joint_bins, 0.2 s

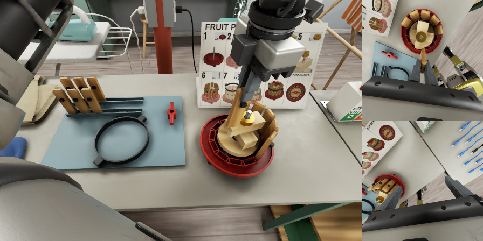R joints 108 35 -103 61 -76 95 -155, 562 -273 301, 0 0 -100, 0 -100 0, 110. L joints 104 21 -92 100 -76 91 29, 401 32 280, 0 0 -100, -76 -65 0, 11. Torso joints 454. Base. Head 26 52. Camera 108 33 521, 56 27 -78, 43 -90 0

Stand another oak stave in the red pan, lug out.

127 128 128 128 128 127 128 255 121 98 120 110 122 118 142 0 130 128 128 128 128 128
